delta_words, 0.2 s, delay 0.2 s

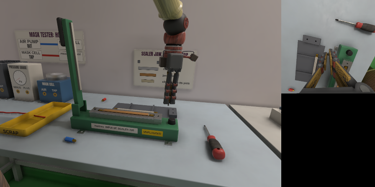R 118 192 578, -1 100 -1, 9 -1 -100, 7. Base. Camera 296, 1 29 96, 100 -3 0

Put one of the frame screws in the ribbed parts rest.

R right 37 down 51 away 63 tipaway 1 cw 15 close 7 B500500500
